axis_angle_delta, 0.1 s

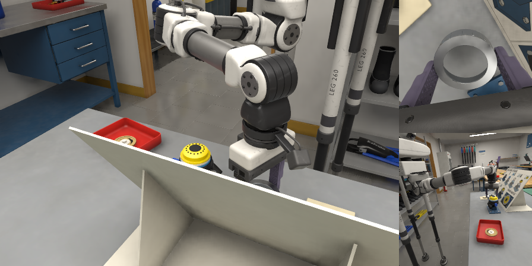R 721 256 59, -1 1 -100, 99 -16 -1, 74. Camera 1105 471 462, -62 -58 -53, -67 74 -3

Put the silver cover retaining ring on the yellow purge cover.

position: 0.0 -0.4 3.7; rotation: 0.00 0.00 1.00 9.5; gripper: 6.5
